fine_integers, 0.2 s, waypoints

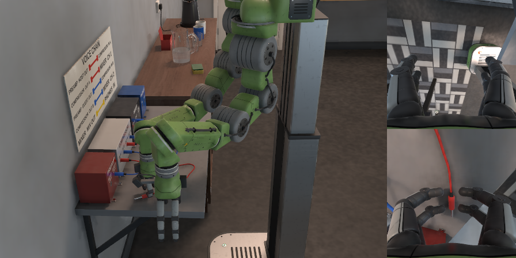R 436 140 19, 0 0 -100, -41 91 0, 25, tips 19 -20 131, 18 20 131, -18 20 130, -18 -20 130. L 332 503 210, 0 0 -100, 0 -100 0, 126, tips 18 74 147, 18 -74 147, -18 -74 147, -18 74 147. Base. Camera 237 1368 962, 2 -87 -48, -100 -1 -3
43553,14043,1949,-6661,30667,66,2488,1874,-2041,13091,1842,2048,13084,-1842,2006,13050,-1842,-1988,13024,33175,50299,20988,-31407,-12,0,12610,1842,7398,14658,1842,-7407,14654,-1842,-7407,14654,-1842,7406,14655,0,0,0

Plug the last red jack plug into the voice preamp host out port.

43454,14064,261,-6649,30649,97,2534,1874,-2114,13116,1842,2038,13091,-1842,2073,13075,-1842,-1980,13032,33187,50284,20991,-31405,-14,-2,12610,1842,7401,14657,1842,-7408,14653,-1842,-7408,14653,-1842,7409,14653,21,1,1
